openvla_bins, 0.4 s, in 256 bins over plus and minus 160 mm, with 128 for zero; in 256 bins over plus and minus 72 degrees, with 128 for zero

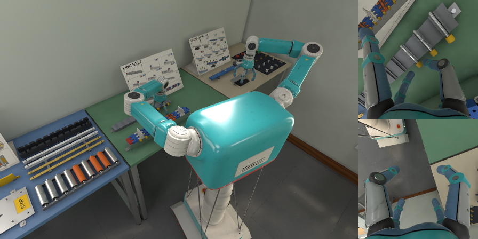R 403 -265 1291, 0 71 70, 44 -63 64, 96, tips 0 -55 123, 55 0 123, 0 54 123, -55 0 123. L -139 -91 1379, -16 59 79, 76 -44 48, 27, tips 0 20 123, 95 0 110, 0 -21 123, -96 0 109. Base. Camera 951, 2 -72 -70

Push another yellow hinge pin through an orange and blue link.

128 128 128 128 128 128 195 128 128 128 128 128 128 128 128 128 128 128 128 128 131 130 128 128 128 55 128 128 128 128 128 128 128 128 128 128 128 128 128 128 128
